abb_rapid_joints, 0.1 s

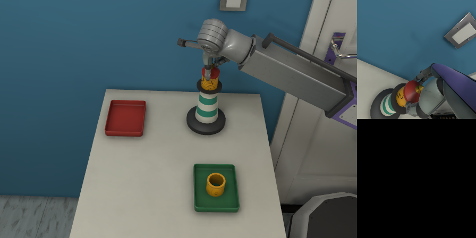R joints 18 114 269 -41 -114 83, 663 -320 231, 1 0 -100, -47 -88 0, 49, tips 15 15 122, 24 78 123, 6 79 123, -8 31 75, -18 31 67. Torso joints 427. Camera 950 588 970, -14 -69 -71, -98 18 2
MoveAbsJ [18.2,114.0,269.0,-40.7,-114.5,82.7], vmax, fine, tool0;
g_MoveTo 49.0;
Set_thumb [15.2,14.6,122.0];
Set_index [24.0,78.2,123.2];
Set_middle [6.1,78.9,122.7];
Set_ring [-8.2,30.8,74.7];
Set_little [-17.5,31.3,67.0];
Set_torso [427.1];

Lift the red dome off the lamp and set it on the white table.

MoveAbsJ [18.3,114.4,261.8,-40.3,-112.3,78.9], vmax, fine, tool0;
g_MoveTo 34.0;
Set_thumb [19.7,58.9,104.4];
Set_index [21.4,53.6,118.2];
Set_middle [5.4,52.6,113.8];
Set_ring [-8.2,29.8,70.7];
Set_little [-16.1,30.8,63.1];
